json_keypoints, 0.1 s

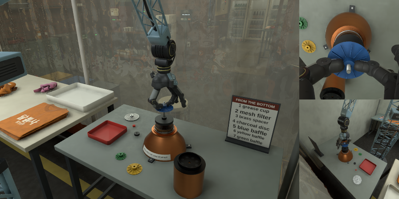R 487 -539 237, 1 0 -100, 69 -72 1, 16, tips 0 -21 157, 30 95 176, 0 18 159, -30 95 176. Camera -402 -689 693, 88 22 -42, 22 -97 -3
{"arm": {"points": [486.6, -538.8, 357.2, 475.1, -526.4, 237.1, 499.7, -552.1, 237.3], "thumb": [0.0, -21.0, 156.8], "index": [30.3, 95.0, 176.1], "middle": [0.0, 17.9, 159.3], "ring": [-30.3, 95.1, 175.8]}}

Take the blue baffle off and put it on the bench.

{"arm": {"points": [486.8, -539.4, 407.0, 480.1, -531.8, 286.9, 494.7, -547.1, 287.0], "thumb": [0.0, -7.0, 149.6], "index": [30.3, 94.8, 176.1], "middle": [0.0, -5.6, 145.6], "ring": [-30.3, 95.0, 175.9]}}
